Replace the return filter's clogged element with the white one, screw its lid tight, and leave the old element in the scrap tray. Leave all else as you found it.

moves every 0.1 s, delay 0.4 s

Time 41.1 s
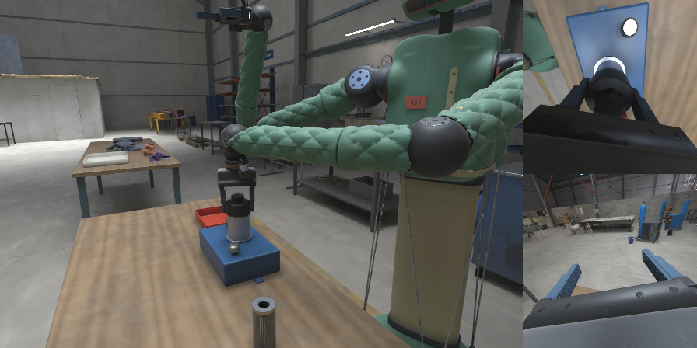C513 R461433501427507432432487572110e489534602 L481581468500600500402500482071e584522394

L498498500500443501500e499520514
L498498500500443501500
L498498499500444501500
L498498499500443501500
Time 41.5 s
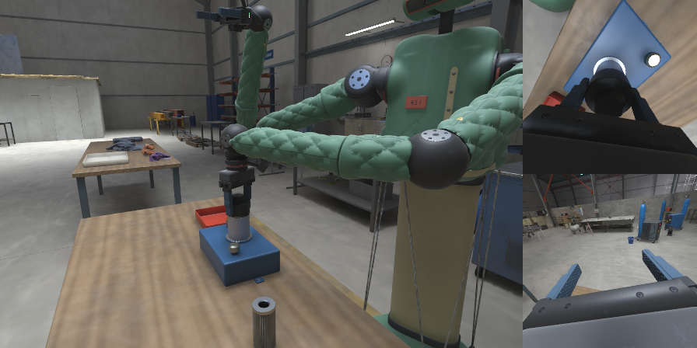C513 R461433501427507432432487572110e489535602 L482581468500600500447500415071e586528396

L498498499500443501500e499520516
L498498498500444501500
L498498498500444501500
L498498497499443501500e500520520
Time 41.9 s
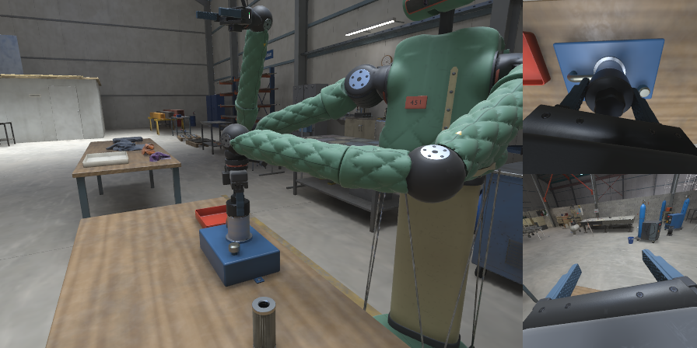C513 R461433501427507432432487572110e489535602 L482581468500600500528500404071e587536399

L499498497499442501500
L499498497500442500500
L500498497500444500500
L500498497500444501500e500521525
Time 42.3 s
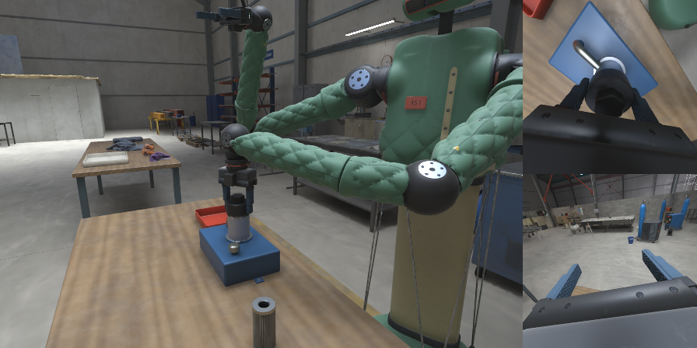C513 R461433501427507432432487572110e489534603 L482581469500600500590500455071e589545403

L500498497500455501500
L501498497500478500500
hold
hold
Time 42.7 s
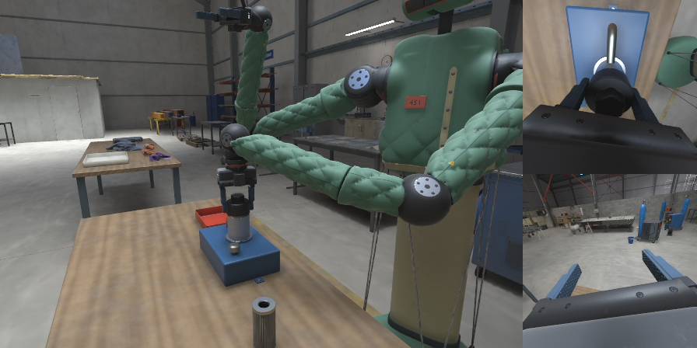C513 R461433501427507432432487572110e489534603 L481581469500600500593500537071e590554411

L501498497500499501500
hold
hold
L501498497500500500514
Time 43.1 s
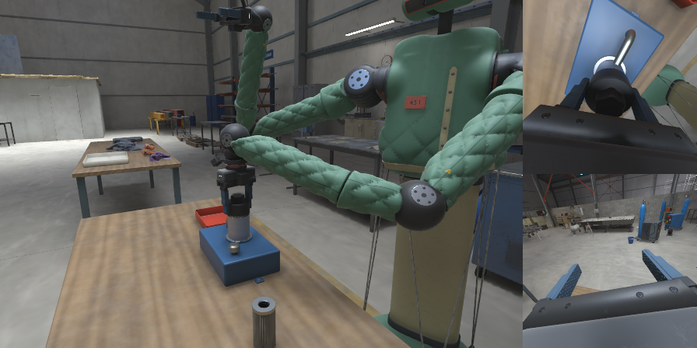C513 R461433501427507432432487572110e489534603 L481581469500600500578500563071e591559416

L501498497500500500512
hold
hold
L502498501500512501500
L502498502500533501500
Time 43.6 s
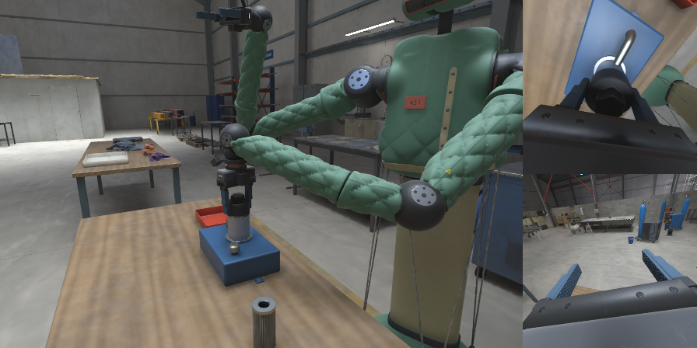C513 R461433501427507432432487572110e489534603 L481581469500600500577500563071e591559416

L501498501500548500500
L502499500500552499500
L502499499500553500500e493478488
L502498500500553500500
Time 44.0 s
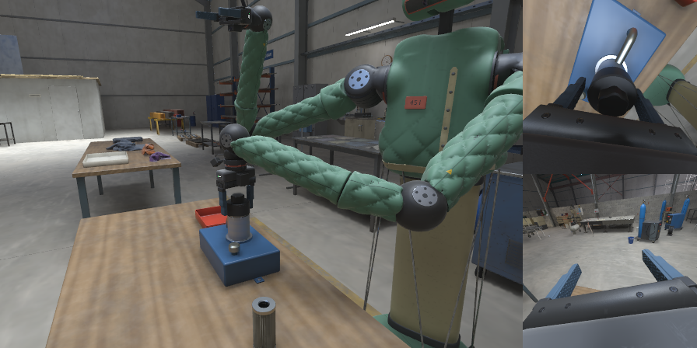C513 R461433501427507432432487572110e489534602 L481581468500600500581500558083e591559415

L501497501500551500500
L501497500500552500500e493480493
L502498500501553500500
L502499500501553500500
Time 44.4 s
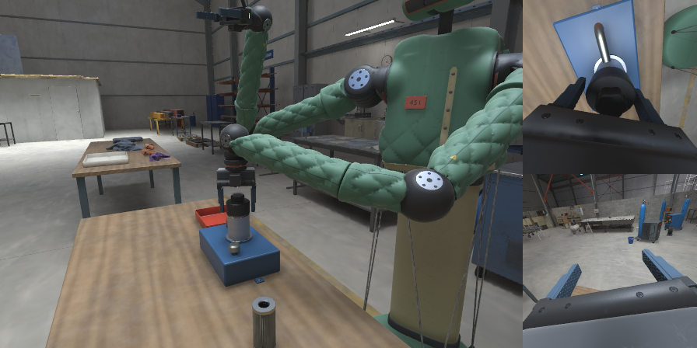C513 R461433501427507432432487572110e489534602 L481581468500600499599500488083e589549407

L501498500500553500500
L501498500500552500500e493483499
L501497500500552500500
L502498501500552500500
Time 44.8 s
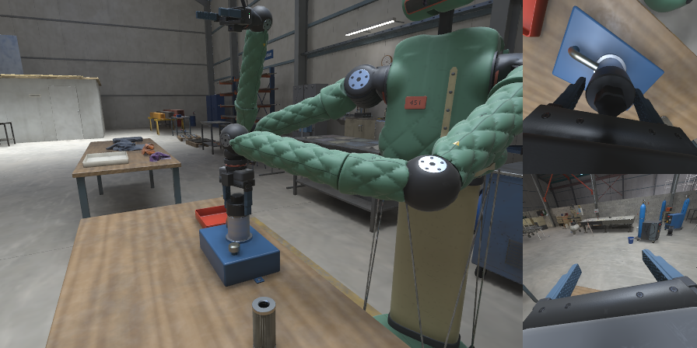C513 R461433501427507432432487572110e489534602 L481581468500600500563500422083e588541401

L502498501500552500500
L502498500500553500500e494488501
L501498500500553500500
L501498500500552500500
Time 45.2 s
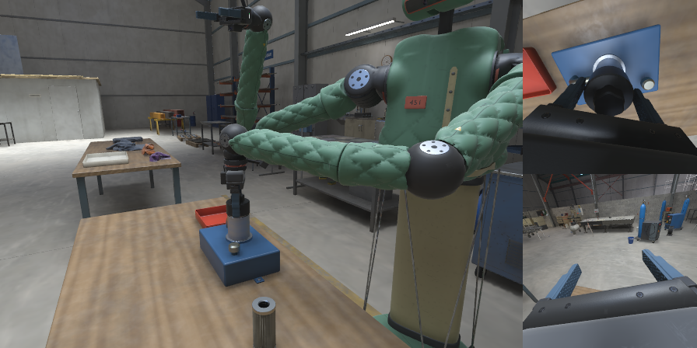C513 R461433501427507432432487572110e489534602 L481581468500600500489500401083e586533398

L501497500500552500500
L502498500500551500500
L502498500500553500500e495492504
L502499500500552499500
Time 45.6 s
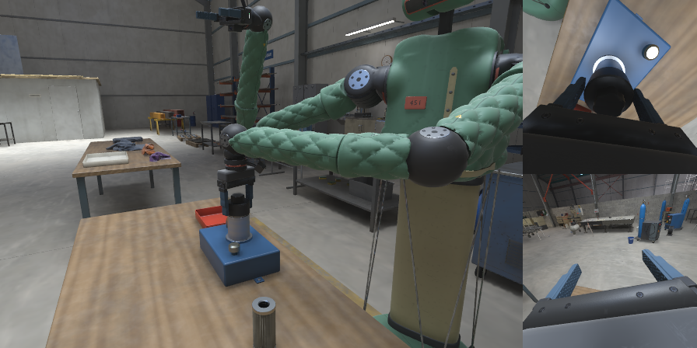C513 R461433501427507432432487572110e489534603 L481581468500600499422499437083e585526395

L501498500500552499500
L501498500500553500500
L502498501500552500500
L502498500500552500500e495496505
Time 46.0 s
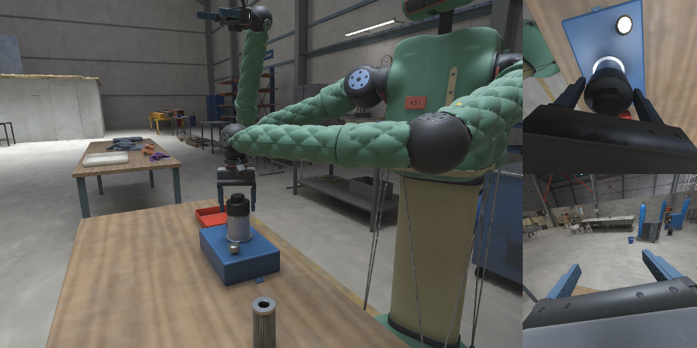C513 R461433501427507432432487572110e489534602 L481581468499600499401500510083e584520394

L502498500500540500500
L502499500500520500500
hold
hold
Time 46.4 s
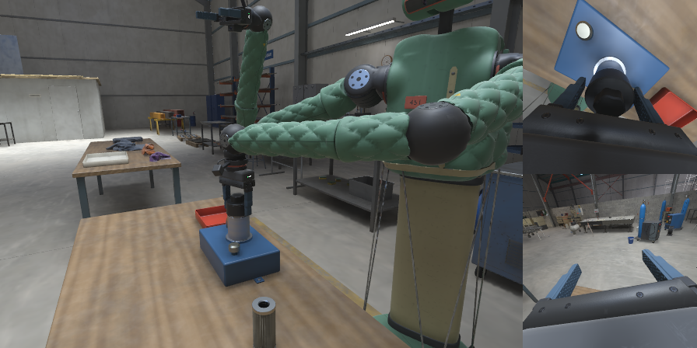C513 R461433501427507432432487572110e489534602 L481581468500600499436500577083e583514393

L501498500500500500460
L501498500500500500460
L501498501500500500460
L502498501500500500460
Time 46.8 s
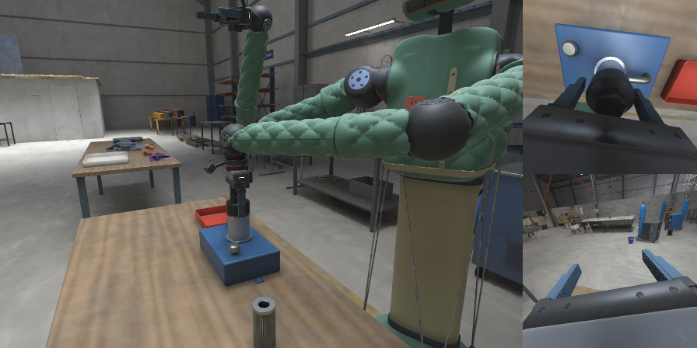C513 R461433501427507432432487572110e489534603 L481581468500600500469500595083e583513393

L502498500500500500490
L502498500500500500490
L502498500500500500490
hold
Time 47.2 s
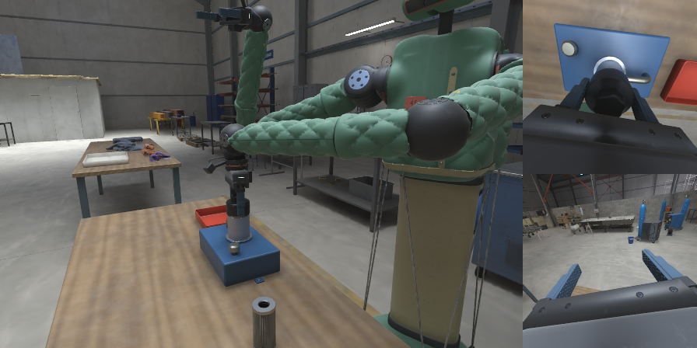C513 R461433501427507432432487572110e489534603 L481581468500600500469500595071e583513393

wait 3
L502498500500477500500
L502498500500454500500
L502498500500445500500
L502498500500445500500e499514508
L501498500500445500500
L501498500500445501500
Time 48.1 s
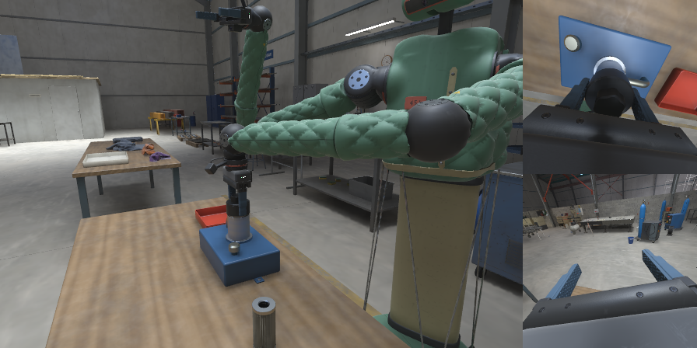C513 R461433501427507432432487572110e489534603 L481581468500600500448500585071e583514393

L501498501500445501500e499516509
L500498501500445501500
L500498501500444501500
L499498501500445501500e499517511
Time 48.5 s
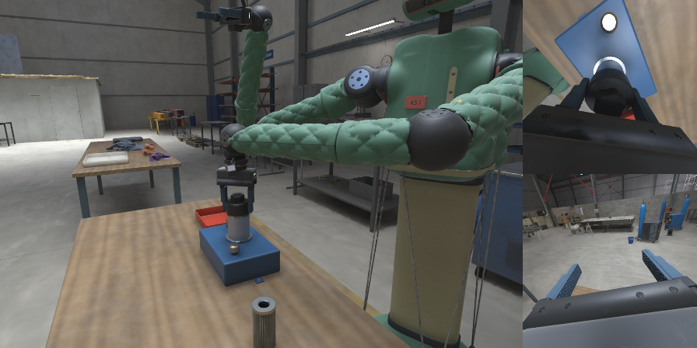C513 R461433501427507432432487572110e489534602 L481581468500600500402500520071e584518393

L499498500500444501500
L499498500500445501500
L499498500500445501500
L498498500500445501500e499519514
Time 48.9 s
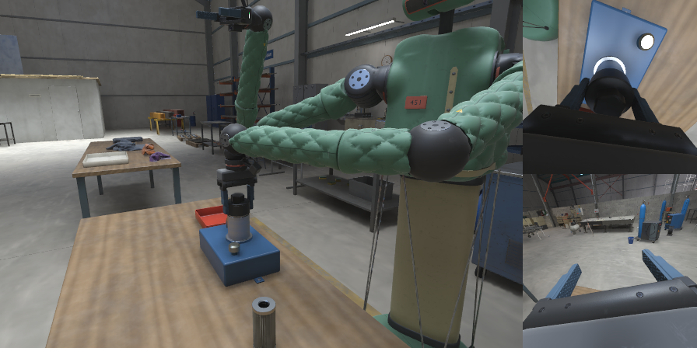C513 R461433501427507432432487572110e489534602 L482580468500600500418500442071e585524395

L498498499499445501500
L498498499499444501500
L498498499499445501500
L498498498499445501500e499520517
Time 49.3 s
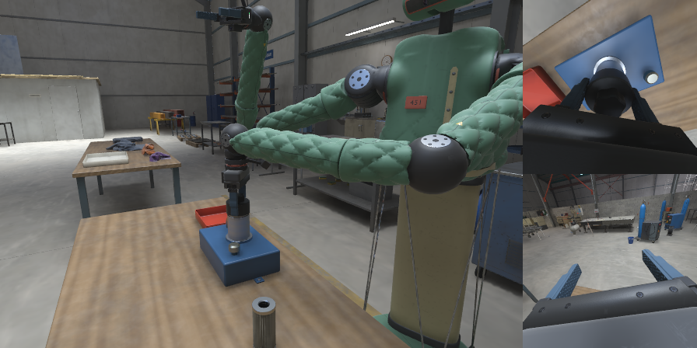C513 R461433501427507432432487572110e489534602 L482580468501600500486500401071e586531397

L498498498499445501500
L499498498500444500500
L499498497500444500500
L499498497500444500500e499520522
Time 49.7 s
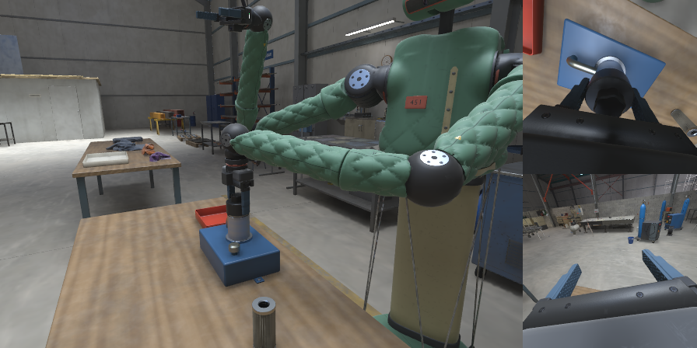C513 R461433501427507432432487572110e489534602 L482580469500600500563500423071e588539400

L500498497500444500500
L500498498500446500500
L500496498500458500500e497505513
L501494498500474500500e494493502
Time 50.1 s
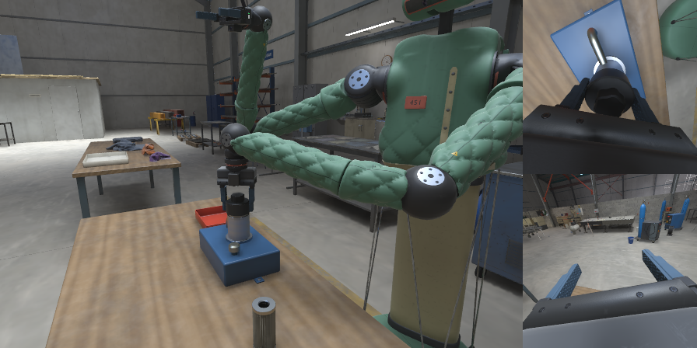C513 R461433501427507432432487572110e489534603 L481580469500600500600500493071e589548406

L501494498500488500500e494490499
L501496498
hold
hold
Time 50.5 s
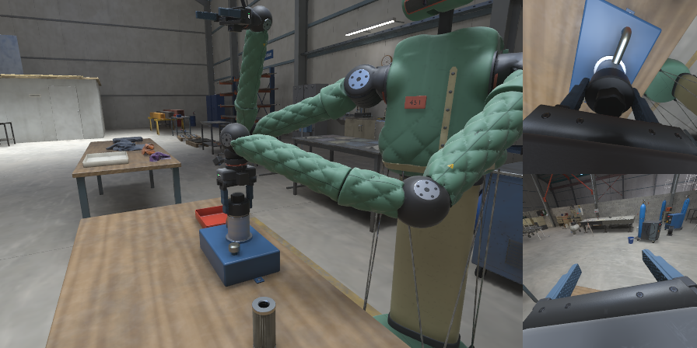C513 R461433501427507432432487572110e489534602 L481580468500600500581500558071e591556412

hold
hold
L502498501
hold
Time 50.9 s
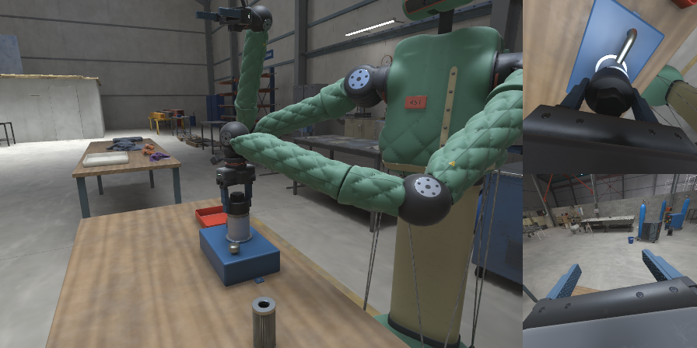C513 R461433501427507432432487572110e489534602 L481579468500600500577500563071e590554411

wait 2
R505514499501498498475 L502486500e492486497
R508532497503496496500 L502474499e489472488
R510544495505494494500 L501468491e489462480
R511549495506493494500 L501468481e493455473
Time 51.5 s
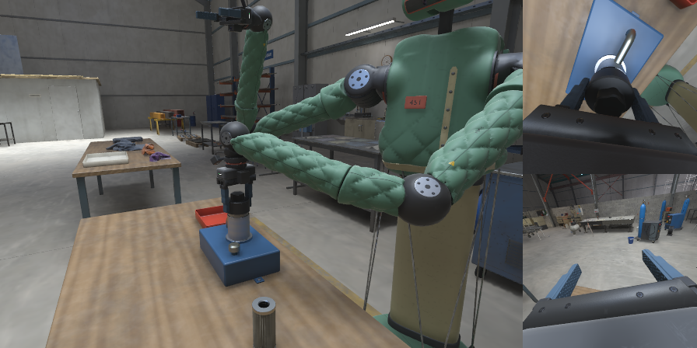C513 R461433501427507432432487572110e489534602 L481579468500600500578500563071e590554411

R512551496505493494500 L502474467e499459470
R513552496506493493500 L503479454e506472472
R512552495506494493500 L503484449
R512552496506494494500 L502485448
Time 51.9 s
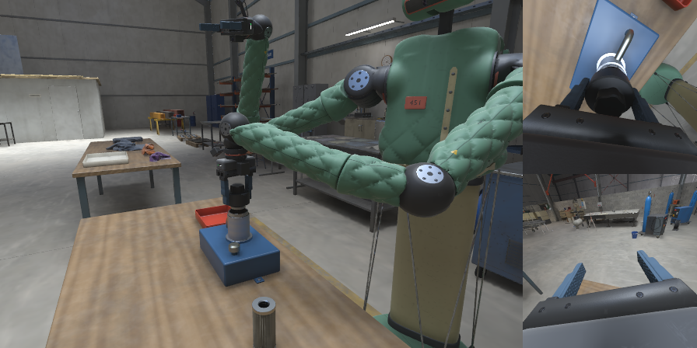C513 R463446500431514429427488568085e493545600 L481571467500600499578500563071e588544404

R512553497507493494500 L502487448
R511552497507493494500 L502486449
R512552497507493494500 L502486448
R512553497507493494500 L502486446
